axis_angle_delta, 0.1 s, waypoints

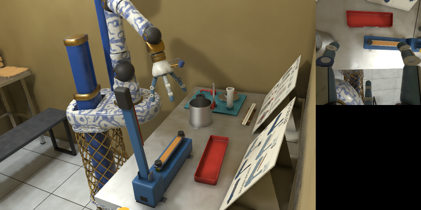R 326 -264 1054, 23 -22 -95, -70 -71 0, 142, tips 0 -82 147, 71 41 147, -71 41 147. Base. Camera 476 -1286 1533, -17 88 -45, 98 15 -10

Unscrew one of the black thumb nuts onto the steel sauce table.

position: 0.1 -0.2 -0.1; rotation: 0.17 -0.10 -0.98 2.5; thumb: 0.0 0.2 0.0; index: -0.2 -0.1 0.0; middle: 0.2 -0.1 0.0
base: 0.1 0.0 0.0
